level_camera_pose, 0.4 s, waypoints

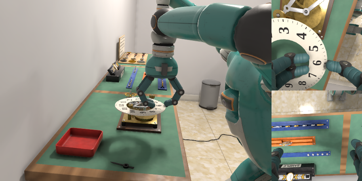R 124 143 1235, 0 100 0, -8 0 -100, 126, tips 0 -75 146, 12 74 147, -12 74 147. L 79 256 684, 0 100 0, 99 0 10, 28, tips 0 24 130, 12 -20 131, -12 -20 131. Base. Camera 355, 1 30 96, 100 -5 0
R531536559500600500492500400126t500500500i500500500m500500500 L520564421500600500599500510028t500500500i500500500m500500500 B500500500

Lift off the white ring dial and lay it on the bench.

L519578409500600499598501518013t500496499i500504499m500502499
